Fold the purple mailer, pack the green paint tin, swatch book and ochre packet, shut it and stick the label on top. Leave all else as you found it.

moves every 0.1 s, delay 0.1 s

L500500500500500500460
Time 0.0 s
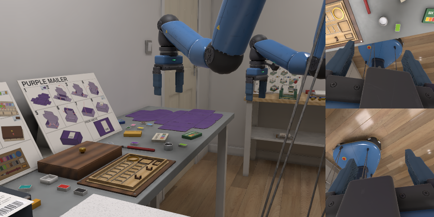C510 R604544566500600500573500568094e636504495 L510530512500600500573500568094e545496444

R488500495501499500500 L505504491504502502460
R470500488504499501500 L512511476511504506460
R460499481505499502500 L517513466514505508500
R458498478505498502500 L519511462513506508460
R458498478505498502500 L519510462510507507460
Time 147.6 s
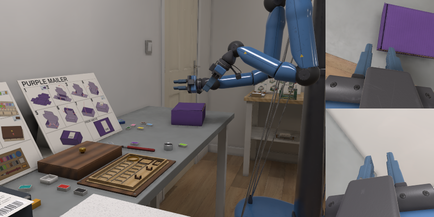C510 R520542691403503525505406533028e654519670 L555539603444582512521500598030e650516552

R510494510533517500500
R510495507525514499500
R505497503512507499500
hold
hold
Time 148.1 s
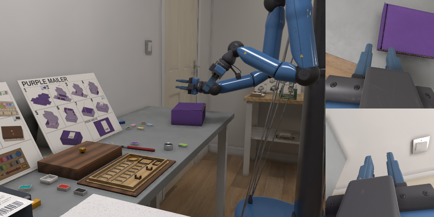C510 R524540694410491543508400496028e652519670 L555539603444582512521500598030e650516552

hold
B501502501
B503506504
B506512507
B508517509
B510522511
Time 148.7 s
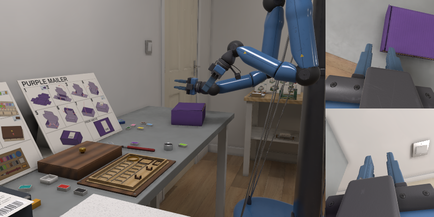C510 R519540687409491541508400497028e648519665 L552538597443582511519501598030e648516547

B512526514
B515531517
B516535519
B518539521
B519542524
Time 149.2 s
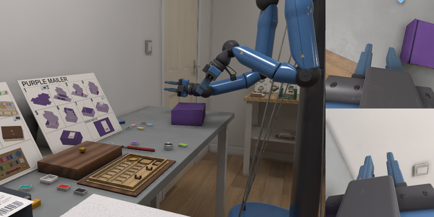C510 R503540661407491534508400497028e633519648 L541539573443582507513500599030e640516530

B521546526
B522550527
B524553529
B525556531
B526559532
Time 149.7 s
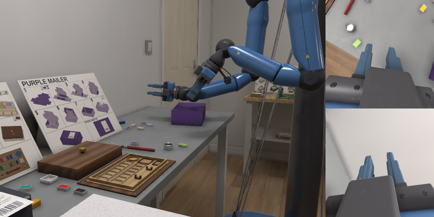C510 R480540618403491524508400498028e611519619 L529539534442582501502500600030e632516503

B527561533
B528562534
B528563535
B528565536
B529566536
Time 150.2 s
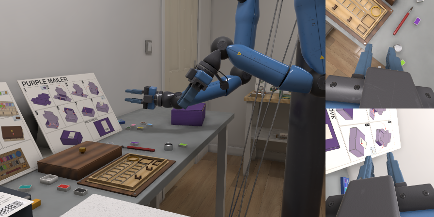C510 R460540561401492511508400499028e589519580 L519539485443582493488500599030e625516468

B529566536
B529566536
B529566536
B529565536
B528564535
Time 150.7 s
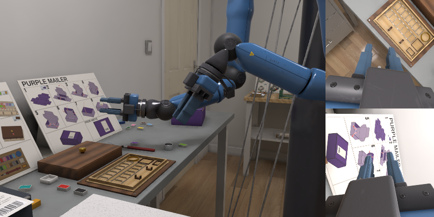C510 R447540499400492497508400500028e572519537 L515539432444582485474500597030e624516430

B527562534
B527560533
B526558532
B525556531
B524553529
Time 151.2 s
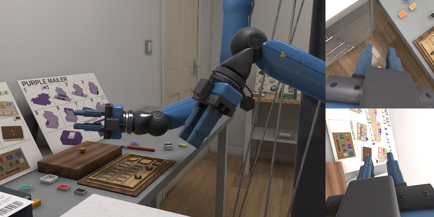C510 R442540443402492484508400501028e562519496 L519539385447582478462500593030e627516397

B523549527
B521546525
B519543524
B517539521
B516535519
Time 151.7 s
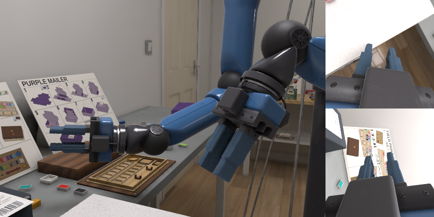C510 R444540400404492475508400502028e558519464 L526539350449582473454500589030e632516372

B514530517
B512525514
B510521511
B508517509
B505512507
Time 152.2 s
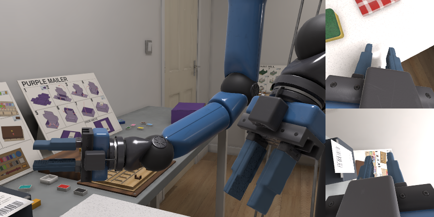C510 R446540376405492470508400502028e557519447 L531539331450582471449500586030e635516358

B503506504
hold
hold
hold
hold
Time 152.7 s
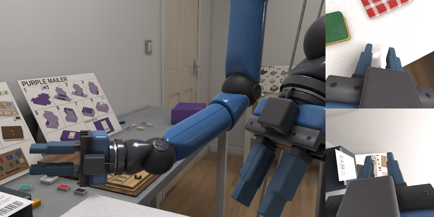C510 R447540374405491469508400503028e557519445 L532539329451582470449500586030e636516357

hold
R498517496501500498500
R496535494501500497500
R495542494501500496500
R494541495501500496500
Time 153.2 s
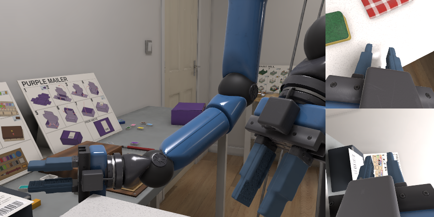C510 R445551372405496469504400502028e552518440 L532538329451582470449500586030e636516357

R491542498502501497500
R485546501504502501500
R493506497500500500500 B500500500
hold
hold
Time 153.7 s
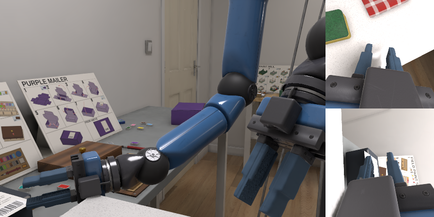C510 R442555370407507465491401505028e552518440 L531539329451582470449500586030e636516357

hold
R505500502501502505500 L503498501
R504500501
R502500500
R501499500
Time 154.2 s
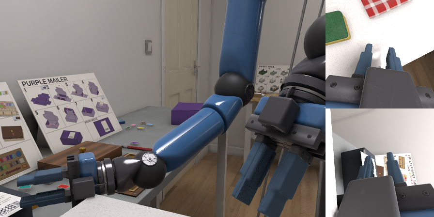C510 R443554370406504467494400504028e551518439 L532538329451582470449500586030e636516357

hold
R502498501
R501496502
R500494504
R499493508500498501500
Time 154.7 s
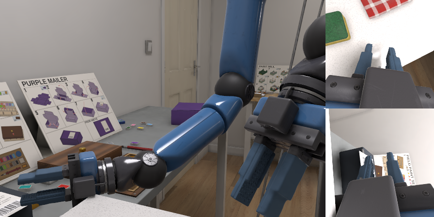C510 R442553371406503467496400504028e551518440 L532539329451582470449500586030e636516357

R499495512501495501500
R501498512502492501500
R503501509501491500500
R503505507501491500500
R502504504502492500500
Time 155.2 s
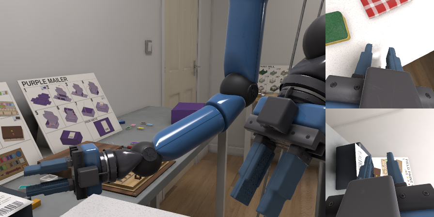C510 R443552376411503454496400501028e556518444 L532538329451582470449500586030e636516357

R503504504502493500500
R503502504501494500500
R503503504501494500500
R502503504501493500500
R503504505501492500500
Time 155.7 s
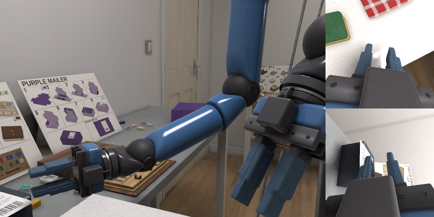C510 R444554379418504444496400498028e557518446 L532539329451582470449500586030e636516357

R503504505502491500500
R504505506502489500500
R504506506502489499500
R503505503502493499500
hold
